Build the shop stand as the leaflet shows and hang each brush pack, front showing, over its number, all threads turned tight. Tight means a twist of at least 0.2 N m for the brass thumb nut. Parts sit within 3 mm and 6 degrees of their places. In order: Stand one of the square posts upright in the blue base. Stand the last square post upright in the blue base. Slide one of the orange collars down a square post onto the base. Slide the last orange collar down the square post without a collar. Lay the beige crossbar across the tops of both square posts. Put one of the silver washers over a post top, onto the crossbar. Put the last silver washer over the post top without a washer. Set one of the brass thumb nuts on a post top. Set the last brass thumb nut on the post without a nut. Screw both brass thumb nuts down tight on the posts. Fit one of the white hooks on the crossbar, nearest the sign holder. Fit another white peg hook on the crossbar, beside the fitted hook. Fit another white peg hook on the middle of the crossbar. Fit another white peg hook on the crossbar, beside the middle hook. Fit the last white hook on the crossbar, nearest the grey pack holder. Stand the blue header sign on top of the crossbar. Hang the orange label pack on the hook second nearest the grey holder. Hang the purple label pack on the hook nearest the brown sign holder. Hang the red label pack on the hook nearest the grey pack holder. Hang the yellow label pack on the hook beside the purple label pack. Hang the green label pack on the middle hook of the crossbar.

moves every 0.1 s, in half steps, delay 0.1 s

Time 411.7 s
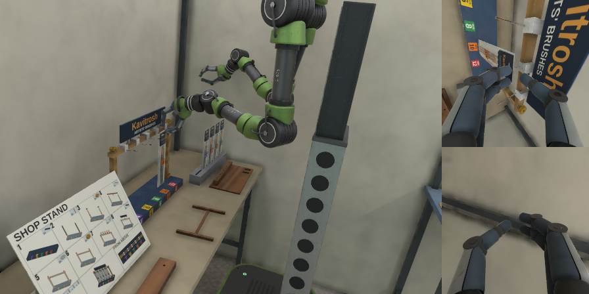C521 R483576710407531520465409478013t500484646i512515647m488515647e577580634 L453612590444581518423441526013t500515646i512485647m488485647e554581510

L552476564497502481500
L563492587493502475500
L572504605490502470500
L577514616489504466500
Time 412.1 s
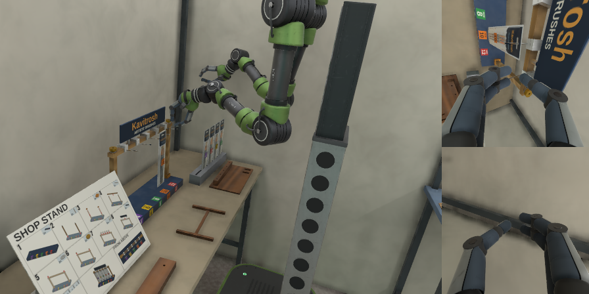C521 R483576710407531520465409478013t500484646i512515647m488515647e577580634 L463609602454587517418451528013t500515646i512485647m488485647e550582514

L574518621489504466500
L572524623488504468500
L572526623488502468500
L572526623488502468500
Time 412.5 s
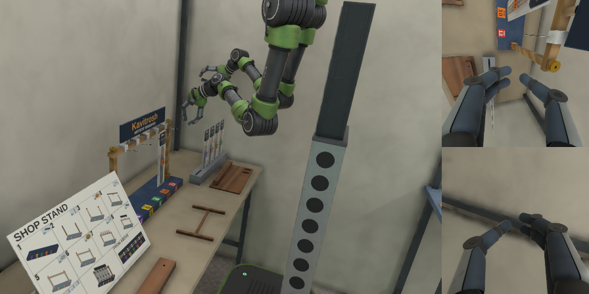C521 R483577710407531520465409478013t500484646i512515647m488515647e577580634 L475613623472595511411470533013t500515646i512485647m488485647e542580530

L572524621490502468500
L571522617490504470500
L566522608490502472500
L558520591491502475500
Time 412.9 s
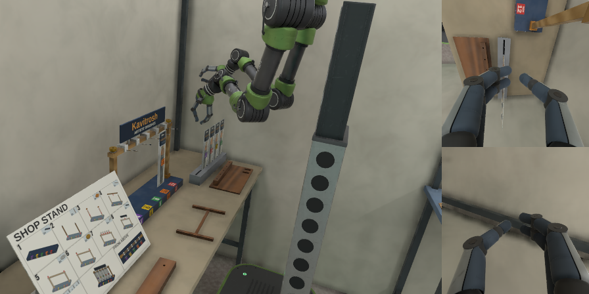C521 R484577711407531520465409478013t500484646i512515647m488515647e577580633 L488617644489599504407489536013t500515646i512485647m488485647e537575551

L547522569493502481500
L530530545496502487500
L519534523499502492500
L509526509501500496500
